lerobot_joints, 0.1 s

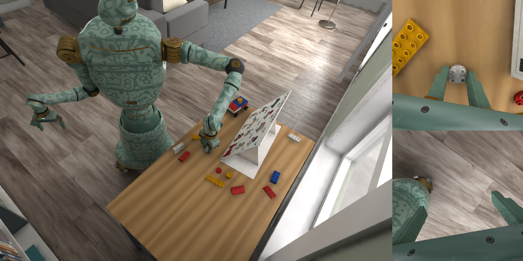R joints -5 -3 56 122 140 140 73, 194 -472 681, 1 0 -100, 5 -100 0, 110. L joints 103 71 -122 105 -118 70 136, 437 405 754, 0 0 -100, 87 49 0, 31. Torso joints 246. Base. Camera 1102 230 1741, -62 10 -78, 9 99 6
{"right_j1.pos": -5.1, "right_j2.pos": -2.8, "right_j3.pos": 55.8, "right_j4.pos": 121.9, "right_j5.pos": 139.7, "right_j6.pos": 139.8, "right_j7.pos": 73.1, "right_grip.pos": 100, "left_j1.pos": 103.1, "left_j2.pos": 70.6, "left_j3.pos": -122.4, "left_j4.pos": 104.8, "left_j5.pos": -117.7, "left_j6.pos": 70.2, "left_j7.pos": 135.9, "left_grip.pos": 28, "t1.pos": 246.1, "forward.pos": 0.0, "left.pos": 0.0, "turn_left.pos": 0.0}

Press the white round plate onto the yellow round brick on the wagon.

{"right_j1.pos": -5.2, "right_j2.pos": -2.9, "right_j3.pos": 55.8, "right_j4.pos": 121.9, "right_j5.pos": 139.8, "right_j6.pos": 139.8, "right_j7.pos": 73.1, "right_grip.pos": 100, "left_j1.pos": 104.9, "left_j2.pos": 72.2, "left_j3.pos": -122.1, "left_j4.pos": 106.4, "left_j5.pos": -118.1, "left_j6.pos": 72.7, "left_j7.pos": 134.7, "left_grip.pos": 0, "t1.pos": 246.1, "forward.pos": 0.2, "left.pos": -0.1, "turn_left.pos": 0.0}
